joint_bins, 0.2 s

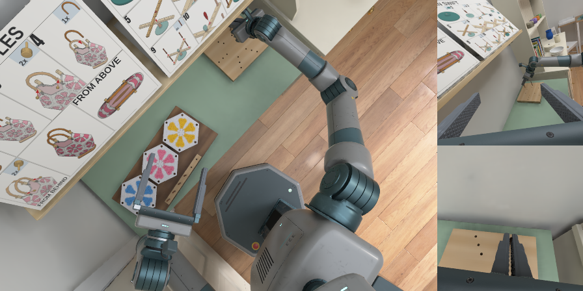R joints 10 47 5 94 -142 67 14, 644 -625 85, 62 -16 -77, -25 -97 0, 5. L joints 47 1 -16 143 -119 101 -3, 465 -63 479, 35 -89 -29, -92 -27 -27, 128. Torso joints 800. Camera 382 -136 1201, 3 -4 -100, -84 -54 -1

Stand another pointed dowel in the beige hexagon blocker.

128 128 128 127 128 127 128 0 128 128 128 128 128 128 128 255 128
